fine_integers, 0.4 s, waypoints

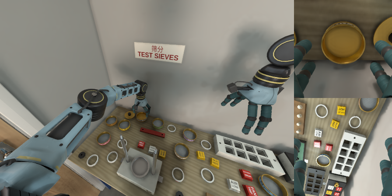R 463 -241 332, 0 0 -100, 99 17 -1, 112, tips 19 -66 131, 19 66 131, -19 66 131, -19 -66 131. L 627 193 73, 0 0 -100, 13 99 0, 86, tips 19 52 131, 19 -51 131, -19 -51 131, -19 51 131. Base. Camera 139 21 602, 77 20 -61, 25 -97 0
46301,-24137,33226,-20246,-24003,91,11170,1859,-6602,13109,1857,6584,13116,-1857,6585,13115,-1857,-6594,13111,62738,19329,7306,-2069,-31304,-22,8612,1857,5154,13088,1857,-5078,13148,-1857,-5079,13147,-1857,5078,13148,0,0,0

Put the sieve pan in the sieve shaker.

46244,-24151,33232,-20246,-24002,93,11170,1858,-6583,13116,1857,6567,13123,-1857,6567,13122,-1857,-6567,13123,62795,19373,6359,-2074,-31314,-45,8691,1856,5059,13149,1857,-5062,13167,-1857,-5063,13166,-1857,5061,13166,-14,-4,-1
